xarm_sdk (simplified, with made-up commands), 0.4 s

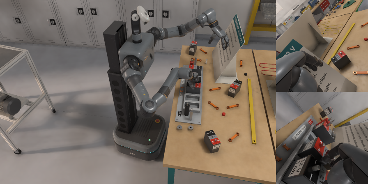R 463 13 96, 33 5 -94, -1 100 4, 26, tips 16 16 124, 26 73 125, 6 45 63, -14 42 57. L 560 254 298, -1 0 -100, -94 34 1, 96, tips 17 13 122, 29 -106 123, 6 -107 125, -18 -107 121. Base. Camera 624 -1269 1229, -31 66 -68, 93 37 -7
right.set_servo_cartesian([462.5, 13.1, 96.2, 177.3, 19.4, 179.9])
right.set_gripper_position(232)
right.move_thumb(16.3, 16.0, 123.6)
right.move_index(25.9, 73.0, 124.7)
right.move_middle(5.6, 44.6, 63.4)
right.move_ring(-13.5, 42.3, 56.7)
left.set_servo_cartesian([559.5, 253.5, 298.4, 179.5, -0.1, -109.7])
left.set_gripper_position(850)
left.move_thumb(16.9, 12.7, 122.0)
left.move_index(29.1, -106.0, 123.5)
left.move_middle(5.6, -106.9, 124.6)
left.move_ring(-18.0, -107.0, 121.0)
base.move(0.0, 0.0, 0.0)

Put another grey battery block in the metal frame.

right.set_servo_cartesian([461.7, 12.3, 93.9, 177.3, 19.4, 180.0])
right.set_gripper_position(100)
right.move_thumb(18.0, 33.2, 120.6)
right.move_index(23.9, 56.1, 120.8)
right.move_middle(5.6, 44.6, 63.3)
right.move_ring(-13.3, 41.5, 57.2)
left.set_servo_cartesian([558.7, 253.5, 298.9, 179.6, -0.1, -109.7])
